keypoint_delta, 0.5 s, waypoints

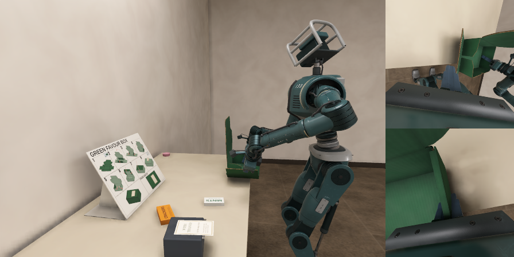R 317 463 1481, -35 93 9, 26 0 97, 9. L 238 376 1063, -5 74 67, 30 -63 72, 0. Base. Camera 1266, -1 16 99, 100 4 0

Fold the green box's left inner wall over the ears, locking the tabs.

R499506500502500508498500493 L520558516486428550483483523 B500500500
